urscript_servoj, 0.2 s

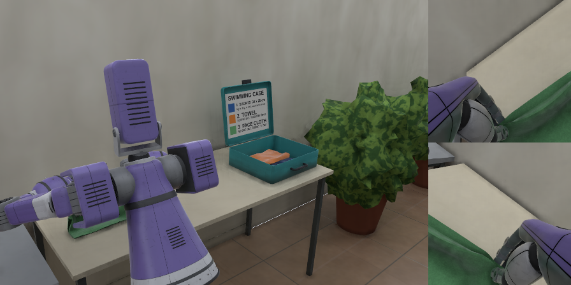R joints 95 42 -86 114 36 -76 76, 518 -103 78, -1 0 -100, 100 1 -1, 3, tips 17 43 122, 20 61 126, 3 60 126, -13 54 122. L joints 90 39 -80 113 33 -81 75, 517 86 78, -1 1 -100, -100 -1 1, 2, tips 16 -43 122, 18 -61 126, 3 -59 126, -13 -52 122. Torso joints 427. Base. Camera -941 530 922, 73 -60 -33, -63 -78 3
servoj([1.6575, 0.7404, -1.5043, 1.9878, 0.6307, -1.3300, 1.3303]) # right
rq_move(248) # right
set_thumb([0.017, 0.043, 0.122]) # right
set_index([0.020, 0.061, 0.126]) # right
set_middle([0.003, 0.060, 0.126]) # right
set_ring([-0.013, 0.054, 0.122]) # right
servoj([1.5692, 0.6745, -1.4013, 1.9750, 0.5815, -1.4224, 1.3147]) # left
rq_move(249) # left
set_thumb([0.016, -0.043, 0.122]) # left
set_index([0.018, -0.061, 0.126]) # left
set_middle([0.003, -0.059, 0.126]) # left
set_ring([-0.013, -0.052, 0.122]) # left
set_torso([0.427])
set_base([0.000, 0.000, 0.0000])

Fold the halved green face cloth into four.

servoj([1.6464, 0.7025, -1.4994, 1.8687, 0.6516, -1.2669, 1.2754]) # right
rq_move(255) # right
set_thumb([0.019, 0.066, 0.110]) # right
set_index([0.020, 0.041, 0.118]) # right
set_middle([0.005, 0.050, 0.121]) # right
servoj([1.5606, 0.6434, -1.3950, 1.8624, 0.5911, -1.3539, 1.2661]) # left
rq_move(255) # left
set_thumb([0.019, -0.067, 0.110]) # left
set_index([0.019, -0.040, 0.118]) # left
set_middle([0.005, -0.048, 0.120]) # left
set_ring([-0.013, -0.053, 0.121]) # left
